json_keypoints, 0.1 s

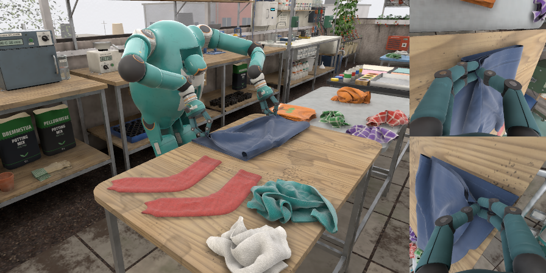R 361 -238 837, 56 -11 -82, -81 -30 -51, 0, tips 0 -4 142, 12 8 145, -12 6 144. L 514 156 837, 55 -10 -83, 80 -20 56, 0, tips 0 6 142, 12 -7 145, -12 -7 145. Base. Camera 1000 -1202 1317, -51 76 -39, 83 55 -1
{"right": {"points": [293.8, -224.5, 935.6, 369.2, -235.0, 842.3, 353.1, -241.0, 832.1], "thumb": [0.0, -4.3, 142.3], "index": [11.5, 7.9, 145.1], "middle": [-11.5, 5.7, 144.5]}, "left": {"points": [447.2, 167.4, 936.5, 521.8, 154.0, 842.9, 505.7, 158.0, 831.7], "thumb": [0.0, 5.9, 142.2], "index": [11.5, -6.6, 144.6], "middle": [-11.5, -7.2, 144.6]}, "base": [0.0, 0.0, 0.000]}

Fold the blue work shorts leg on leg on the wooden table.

{"right": {"points": [290.4, -224.4, 930.3, 367.0, -235.0, 838.0, 351.0, -241.1, 827.6], "thumb": [0.0, 12.4, 132.3], "index": [11.5, -8.1, 137.1], "middle": [-11.5, -7.8, 137.7]}, "left": {"points": [444.2, 167.5, 933.7, 519.9, 154.2, 841.0, 504.0, 158.2, 829.6], "thumb": [0.0, -10.7, 132.8], "index": [11.5, 7.8, 137.6], "middle": [-11.5, 7.4, 137.5]}}
